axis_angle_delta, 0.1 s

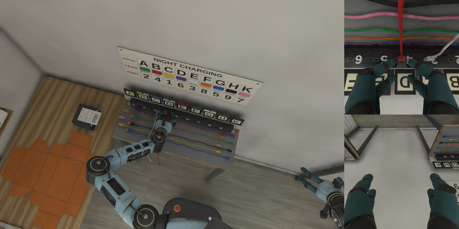R 391 -349 1229, 57 0 -82, 0 100 0, 112, tips 19 -66 131, 19 66 131, -19 66 131, -19 -66 131. L 580 307 919, 85 1 -53, -1 100 1, 25, tips 19 21 131, 19 -21 131, -19 -20 131, -19 20 131. Base. Camera 150 156 2227, 32 9 -94, 27 -96 0

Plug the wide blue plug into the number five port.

right position: 0.0 0.0 0.0; rotation: 1.00 -0.08 0.01 0.1; thumb: 0.0 0.0 0.0; index: 0.0 0.0 0.0; middle: 0.0 0.0 0.0; ring: 0.0 0.0 0.0
left position: -2.8 0.9 2.7; rotation: -0.14 0.52 0.84 4.8; gripper: 2.4; thumb: 0.0 -0.3 0.0; index: 0.0 0.3 0.0; middle: 0.0 0.2 0.0; ring: 0.0 -0.2 0.0
base: 0.0 0.0 0.0
